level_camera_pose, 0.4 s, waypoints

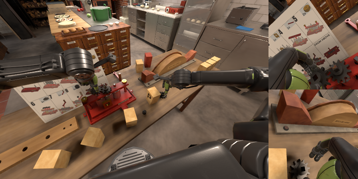R 203 450 387, 0 100 0, 18 1 98, 44, tips 15 17 124, 23 76 125, 6 76 125, -10 40 66, -21 39 60. L -198 335 303, 0 100 -1, 60 -1 -80, 21, tips 16 -28 124, 23 -65 124, 6 -63 125, -10 -43 56, -22 -41 51. Base. Camera 1317, 0 76 65, 100 0 0
R551613347500600500518501598044t500500500i500500500m500500500r500500500l500500500 L451584326500600499560499420021t500500500i500500500m500500500r500500500l500500500 B500500500

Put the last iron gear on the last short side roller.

R550612347501600500517500599045m500500499 L451585326501600499560498420007t499487497i499502500m499512495l501501501
